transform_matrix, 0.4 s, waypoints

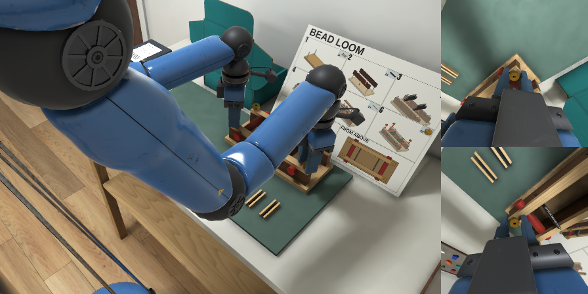R 558 -204 96, -1 0 -100, 50 87 0, 28. L 558 32 95, -1 0 -100, 79 62 0, 24. Base. Camera -16 -481 734, 51 51 -69, 70 -72 -1
right matrix: -0.868 0.496 -0.005 0.558 0.496 0.868 0.000 -0.204 0.005 -0.003 -1.000 0.096; gripper: 0.028
left matrix: -0.616 0.788 -0.005 0.558 0.788 0.616 -0.001 0.032 0.002 -0.005 -1.000 0.095; gripper: 0.024
base: 0.000 0.000 0.000

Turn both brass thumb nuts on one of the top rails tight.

right matrix: -0.971 0.237 -0.005 0.558 0.237 0.971 -0.002 -0.204 0.005 -0.003 -1.000 0.096; gripper: 0.001
left matrix: -0.809 0.588 -0.006 0.558 0.588 0.809 0.002 0.032 0.006 -0.002 -1.000 0.096; gripper: 0.000
